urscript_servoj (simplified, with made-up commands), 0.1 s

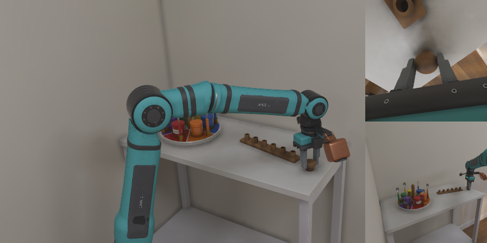R joints 77 9 97 0 74 84, 208 -659 888, 0 0 -100, 32 -95 0, 39. Base. Camera -1040 -204 1690, 91 -2 -42, -7 -99 -11
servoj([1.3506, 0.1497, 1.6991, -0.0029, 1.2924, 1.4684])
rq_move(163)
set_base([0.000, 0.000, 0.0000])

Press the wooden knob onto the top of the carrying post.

servoj([1.3469, 0.1425, 1.6772, -0.0029, 1.3213, 1.4720])
rq_move(187)
